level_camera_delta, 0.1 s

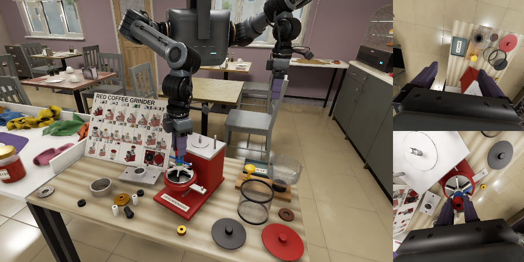R -53 375 577, 0 100 0, 47 0 -88, 25. L 295 231 755, 0 100 0, -29 0 -96, 94. Base. Camera 1344, 0 47 88, 100 -1 0

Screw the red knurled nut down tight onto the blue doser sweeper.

R499502499500500500495
